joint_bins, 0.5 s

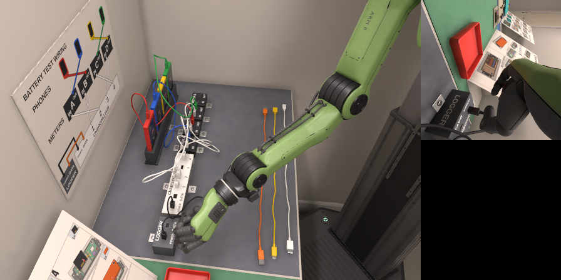R joints 17 -8 59 -12 -75, 653 -101 90, 67 -48 -56, 60 80 4, 12, tips 18 28 107, 18 66 108, 6 43 74, -10 41 66. Torso joints 894. Base. Camera 775 288 824, -33 -60 -73, -88 48 0

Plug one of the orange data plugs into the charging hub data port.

128 134 206 8 147 32 128 128 128 128 128 128 128 128 128 128 128 128 128 128 128 128
